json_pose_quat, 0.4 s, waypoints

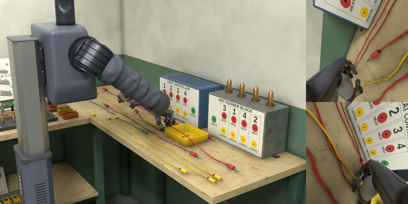R 532 66 849, 13 -41 -90, 95 30 0, 0, tips 18 39 106, 19 52 107, 7 44 71, -10 40 63, -21 40 56. L 496 468 892, -3 51 -86, -100 -7 0, 6, tips 18 -32 106, 18 -62 108, 6 -43 74, -10 -40 66, -21 -39 60. Base. Camera -403 -1475 1542, 46 84 -29, 87 -49 0
{"right": {"position": [0.532, 0.066, 0.849], "rotation": [0.179, 0.578, 0.785, -0.132], "gripper": 0.000, "thumb": [0.018, 0.039, 0.106], "index": [0.019, 0.052, 0.107], "middle": [0.007, 0.044, 0.071], "ring": [-0.010, 0.040, 0.063], "little": [-0.021, 0.040, 0.056]}, "left": {"position": [0.496, 0.468, 0.892], "rotation": [0.183, -0.706, 0.656, 0.194], "gripper": 0.006, "thumb": [0.018, -0.032, 0.106], "index": [0.018, -0.062, 0.108], "middle": [0.006, -0.043, 0.074], "ring": [-0.010, -0.040, 0.066], "little": [-0.021, -0.039, 0.060]}, "base": [0.000, 0.000, 0.000]}

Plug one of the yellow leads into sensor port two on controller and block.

{"right": {"position": [0.532, 0.065, 0.849], "thumb": [0.019, 0.045, 0.103], "index": [0.021, 0.045, 0.104], "middle": [0.007, 0.044, 0.066], "ring": [-0.010, 0.040, 0.059], "little": [-0.021, 0.040, 0.053]}, "left": {"thumb": [0.017, -0.032, 0.106], "index": [0.019, -0.062, 0.107], "little": [-0.022, -0.039, 0.059]}}
